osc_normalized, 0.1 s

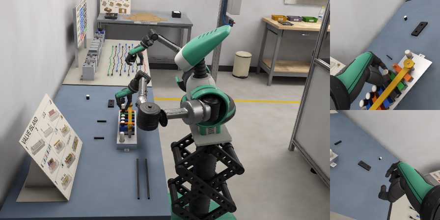R 380 -419 223, 0 2 -100, 100 0 0, 16, tips 17 25 106, 17 68 108, 7 44 74, -10 40 66, -21 39 59. L 439 -57 113, 1 -1 -100, -94 35 -1, 4, tips 15 -33 124, 16 -60 126, 6 -45 62, -10 -42 56, -22 -41 51. Base. Camera 421 1564 897, -11 -89 -44, -99 9 7

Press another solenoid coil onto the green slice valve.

[0.000, 0.000, 0.000, 0.000, 0.000, 0.000, 0.67, 0.000, 0.000, 0.000, 0.000, 0.000, 0.000, 0.000, 0.000, 0.000, 0.000, 0.000, 0.000, 0.000, 0.000, 0.000, 0.001, -0.002, -0.014, 0.000, 0.000, 0.000, 1.00, 0.000, 0.000, 0.000, 0.000, 0.000, 0.000, 0.000, 0.000, 0.000, 0.000, 0.000, 0.000, 0.000, 0.000, 0.000, 0.000, 0.000, 0.000]
